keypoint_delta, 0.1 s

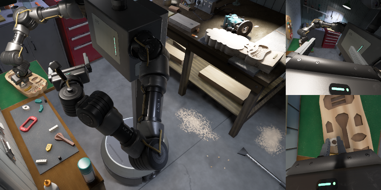R -766 995 1020, -43 86 28, 56 1 83, 22. L -262 506 629, -30 7 95, 95 -12 30, 110. Base. Camera 1056, 0 74 68, 100 0 0

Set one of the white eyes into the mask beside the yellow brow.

R499509501504502500504501500 L498500500500500500500501500 B500500500
